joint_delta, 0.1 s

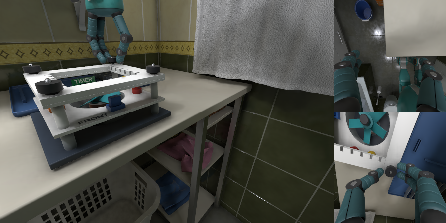R joints 106 67 -63 96 92 -96 29, 555 -213 853, 2 0 -100, 91 41 1, 29, tips 0 -23 145, 12 23 147, -12 23 147. L joints 76 82 -18 131 -75 111 -21, 382 269 904, 0 0 -100, 0 -100 0, 126, tips 0 75 145, 12 -74 147, -12 -74 147. Torso joints 343. Base. Head -40 26. Camera 160 -59 895, 69 -58 -44, -64 -77 0

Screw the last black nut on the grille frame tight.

R500499501496501498202499t500501500i500500500m500500500 B500500500
